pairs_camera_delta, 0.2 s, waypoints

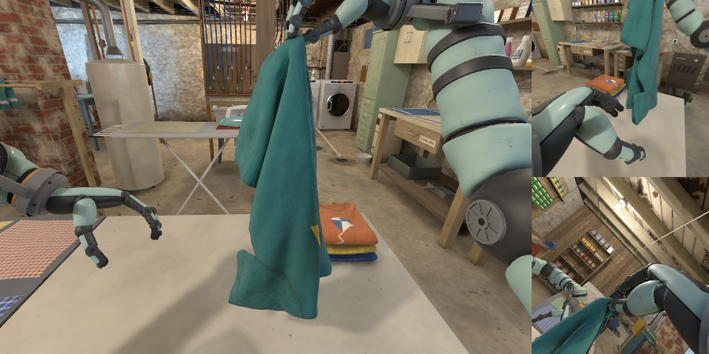R 40 -168 296, -71 68 19, -69 -62 -39, 0, tips 14 36 105, 18 48 105, 5 44 107. L -188 92 340, 57 81 -12, -63 34 -70, 60, tips 13 -3 104, 18 -76 106, 3 -76 105. Base. Head -3 9. Camera 480, 2 -91 -41

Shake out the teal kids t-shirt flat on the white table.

R: position x=+3 y=+0 z=-2 rotation rx=+0.0 ry=-3.6 rz=-1.7 thumb thumb_x=+1 thumb_y=+20 thumb_z=-9 index index_x=-1 index_y=-10 index_z=-4 middle middle_x=-1 middle_y=-9 middle_z=-4 | L: position x=+2 y=-12 z=+5 rotation rx=-2.5 ry=-1.6 rz=-5.1 grip=-1 thumb thumb_x=+0 thumb_y=+0 thumb_z=+0 index index_x=+0 index_y=+0 index_z=+0 middle middle_x=+0 middle_y=+0 middle_z=+0 | base forward=+0 left=+1 turn_left=+0.0 | head pan=+0.0 tilt=+0.2
